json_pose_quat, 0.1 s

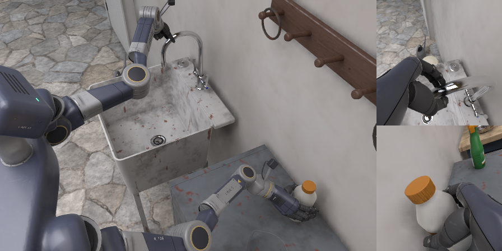R 782 -200 1002, 88 -5 -47, -5 -100 0, 82, tips 15 -1 124, 21 95 125, 4 96 125, -12 96 122, -28 98 106. L 636 623 1198, 51 -10 -85, 6 -99 15, 22, tips 14 -28 124, 24 -64 125, 7 -66 126, -10 -43 56, -22 -42 51. Camera 211 -541 2002, 26 61 -75, 91 -41 -3
{"right": {"position": [0.782, -0.200, 1.002], "rotation": [0.015, 0.858, -0.020, 0.514], "gripper": 0.082, "thumb": [0.015, -0.001, 0.124], "index": [0.021, 0.095, 0.125], "middle": [0.004, 0.096, 0.125], "ring": [-0.012, 0.096, 0.122], "little": [-0.028, 0.098, 0.106]}, "left": {"position": [0.636, 0.623, 1.198], "rotation": [0.064, 0.961, 0.051, 0.264], "gripper": 0.022, "thumb": [0.014, -0.028, 0.124], "index": [0.024, -0.064, 0.125], "middle": [0.007, -0.066, 0.126], "ring": [-0.010, -0.043, 0.056], "little": [-0.022, -0.042, 0.051]}}

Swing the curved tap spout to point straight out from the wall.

{"right": {"rotation": [0.014, 0.858, -0.020, 0.513], "gripper": 0.072, "thumb": [0.015, 0.005, 0.124], "index": [0.021, 0.091, 0.125], "middle": [0.004, 0.091, 0.125], "ring": [-0.012, 0.091, 0.122], "little": [-0.028, 0.097, 0.106]}, "left": {"position": [0.637, 0.622, 1.196], "rotation": [0.065, 0.961, 0.052, 0.263], "gripper": 0.060, "thumb": [0.015, -0.005, 0.124], "index": [0.023, -0.083, 0.125], "middle": [0.006, -0.088, 0.124], "ring": [-0.010, -0.041, 0.062], "little": [-0.021, -0.040, 0.056]}}
